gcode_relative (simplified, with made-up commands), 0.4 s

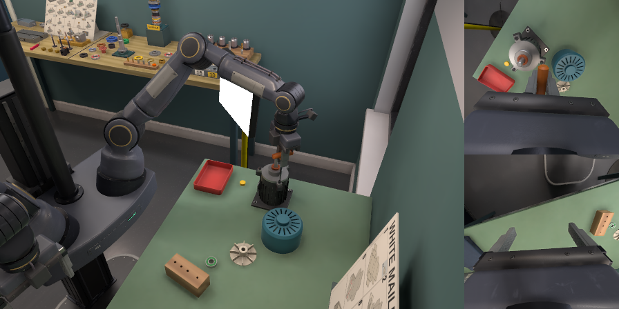R 318 -289 1082, 0 0 -100, 0 100 0, 110. L 530 387 1043, 0 0 -100, 78 -63 0, 16. Camera 841 -414 1751, -41 66 -63, 85 52 0

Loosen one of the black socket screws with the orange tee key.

T2 G91 G1 X0.2 Y-0.2 Z-7.6 A-0.1 B0.1 C-8.4 S0.0
